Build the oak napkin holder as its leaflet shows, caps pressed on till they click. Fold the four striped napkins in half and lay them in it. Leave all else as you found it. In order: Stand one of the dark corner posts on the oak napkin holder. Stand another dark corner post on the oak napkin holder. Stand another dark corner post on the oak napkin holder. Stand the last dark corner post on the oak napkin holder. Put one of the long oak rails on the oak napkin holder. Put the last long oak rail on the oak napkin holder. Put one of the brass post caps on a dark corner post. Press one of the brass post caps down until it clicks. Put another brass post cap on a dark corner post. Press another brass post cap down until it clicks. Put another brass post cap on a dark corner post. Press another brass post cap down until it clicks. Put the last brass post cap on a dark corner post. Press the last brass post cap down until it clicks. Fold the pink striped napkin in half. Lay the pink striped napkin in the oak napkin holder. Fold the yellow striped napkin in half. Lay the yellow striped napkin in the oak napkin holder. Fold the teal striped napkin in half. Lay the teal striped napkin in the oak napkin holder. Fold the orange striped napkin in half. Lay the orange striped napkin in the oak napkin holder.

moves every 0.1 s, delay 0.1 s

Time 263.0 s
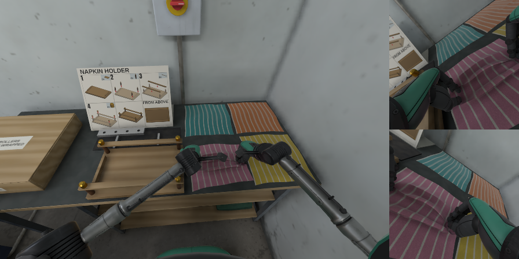C547 R549646341487599498493502600000t518540623i525550626m505547623r490543556l478542551e595595241 L502646337510600502507502400011t515471625i524451625m506440626r490460566l479461560e432600257 E496544

L500503499t500493498i500502499m500504498
Lt501482495i498508497m499509496r500499498l500500498
Lt502473490i497512495m499513493r500500497
Lt502472489i496512495m499513493l501500497
Lm499510495r500500497l501499497
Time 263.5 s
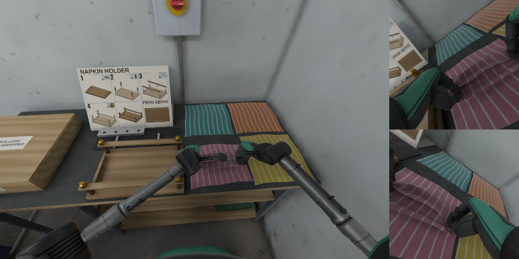C547 R549646341487599498493502600000t518540623i525550626m505547623r490543556l478542551e595595241 L502646337509600502507501400000t516461622i524454624m506447624r490460564l479461558e432600257 E496544

Lt502482493i495509496m499508497r500500497
Lt503479491i496512494m500510496r500500497l500500498
Lr500500497l500500498
Li496513494m500510495l500500498
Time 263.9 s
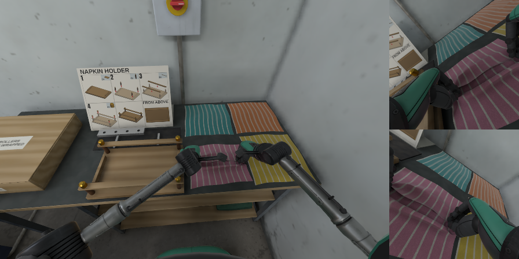C547 R549646341487599498493502600000t518540623i525550626m505547623r490543556l478542551e595595241 L502646337509600502507501400000t514459622i522454624m505448624r491460561l479460555e432600257 E496544

Lt503478490r500499497l500499498
Li495513494m498511494l500499498
Li494511495l500499498
Lr499499499
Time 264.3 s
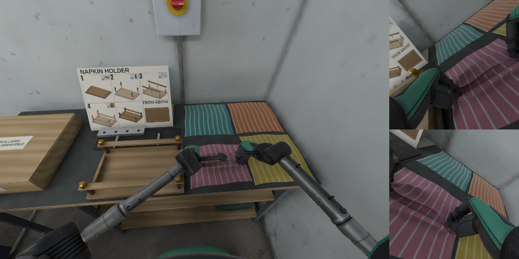C547 R549646341487599498493502600000t518540623i525550626m505547623r490543556l478542551e595595241 L502646337509600502507501400000t516459622i524455624m507448624r491459558l479459552e432600257 E496544

Ll500499499
R500500500 L501499500i494510495r499499499
R500498500 L501497500r500499499
R500495500 L500494500r500498499
R500491499 L500492500t502484494i495507497m498508496
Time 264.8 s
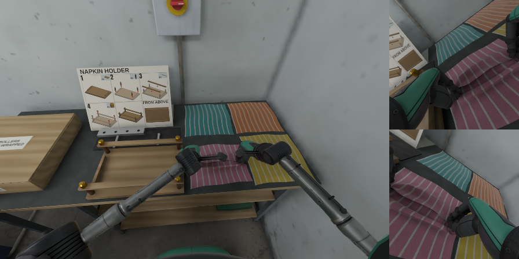C547 R549645340487599497493502600000t518540623i525550626m505547624r490543556l478542551e595595241 L502645336509600501507501400000t516459622i525456624m508448624r490458556l478458551e432600257 E496544

R500489499 L500490500t501492498i497504499m498505499l500500499
R500488499 L500488500m498504498
R500488500 L500488500
R501489500 L500489500t501491497m500505498
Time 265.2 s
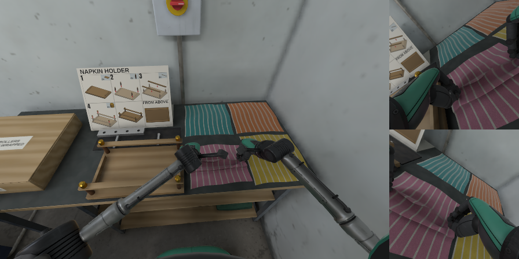C547 R549641340487599497493502600000t518540623i525550626m505547624r490543556l478542551e596594241 L502641336509600502507501400000t515460623i524454624m506448625r490457556l478458550e432599258 E496544

R500489500 L500489500m500505498
R500490499 L500490500
R500492499 L500492500
R500494500 L500494499e497498503
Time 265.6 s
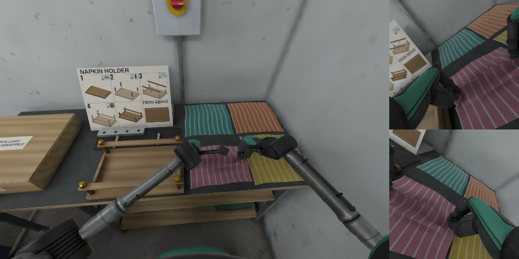C547 R549637340487599498493502600000t518540623i525550626m505547624r490543556l478542551e597593241 L502637336509600502507501400000t515460623i524454624m506449625r490457556l478458550e432599258 E496544

R500497500
hold
hold
hold
R500497500501500500500 L500497500
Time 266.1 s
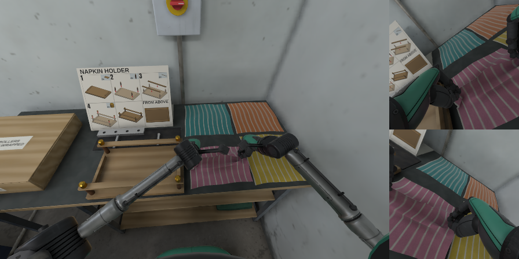C547 R549636340487599497493502600000t518540623i525550626m505547624r490543556l478542551e598593242 L502636336509600502507501400000t515460623i524454624m506449625r490457556l478458550e431599259 E496544

R500494500 L500494500501500500500
R500490500502500500500 L499490500502500500500
R500487500503501500500 L499488500503500500500
R500484499504501500500 L500484500504500500500
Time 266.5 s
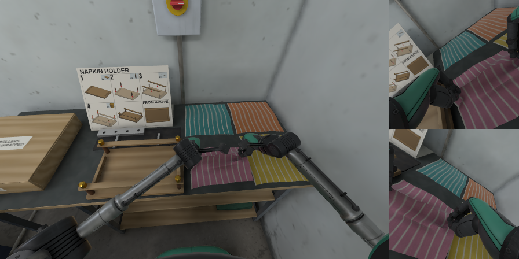C547 R549633340487599500493499600000t518540623i525550626m505547624r490543556l478542551e598593241 L502633336509599503507503400000t515460623i524454624m506449625r490457556l478458550e431598259 E496544

R500482499505501501500 L500481500505499500500
R500481499505500501500 L500480500505499501500
R500480500505500500500 L500480500504500501500
R499480500505501500500 L500480500504500500500
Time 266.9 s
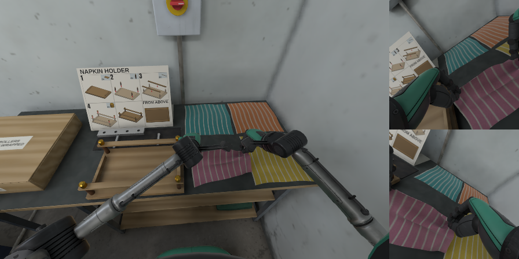C547 R549625340486599507494492600000t518540623i525550626m505547624r490543556l478542551e599592239 L502625337509599510508509401000t515460623i524454624m506449625r490457556l478458550e430598259 E496544

R499480500505501500500 L499480500505499500500
R500480499505501500500 L499481500505499500500
R500480499505500500500 L500480500505500501500
R500481500505500501500 L500480500504500501500e498496505
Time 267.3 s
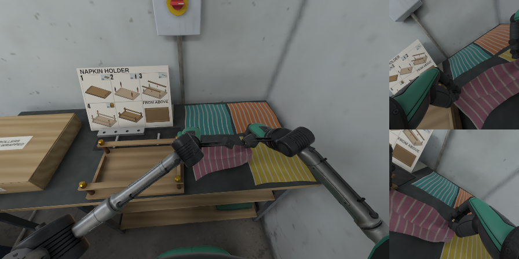C547 R549617340486598514495485599000t518540623i525550626m505547624r490543556l478542551e600592238 L502617337509598517508516402000t515460623i524454624m506449625r490457556l478458550e430598260 E496544

R500481500505501501500 L500481500504499500500e498496506
R500483500505501500500 L500483500504499500500
R499486499504500500500i495486494 L500486499503500500500
R500489500503500500500 L500488499503500500500
